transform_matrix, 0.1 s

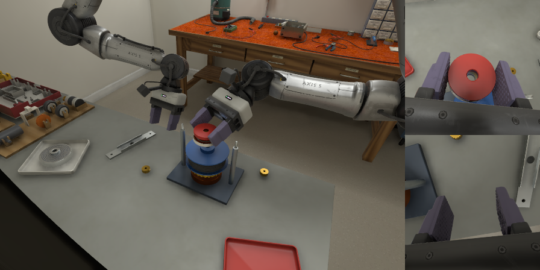R 95 -163 105, 43 7 -90, 15 -99 0, 58. L 151 52 210, 86 -18 -47, -20 -98 0, 56. Base. Camera 494 321 531, -62 -50 -61, -64 77 2
right matrix: 0.889 0.153 0.431 0.095 0.137 -0.988 0.067 -0.163 0.436 -0.001 -0.900 0.105; gripper: 0.058
left matrix: 0.461 -0.203 0.864 0.151 -0.096 -0.979 -0.179 0.052 0.882 0.000 -0.471 0.210; gripper: 0.056
base: 0.000 0.000 0.000

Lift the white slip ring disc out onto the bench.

right matrix: 0.800 0.221 0.557 0.074 0.184 -0.975 0.123 -0.128 0.571 0.004 -0.821 0.121
left matrix: 0.449 -0.304 0.840 0.190 -0.143 -0.953 -0.269 0.076 0.882 0.000 -0.471 0.184; gripper: 0.046
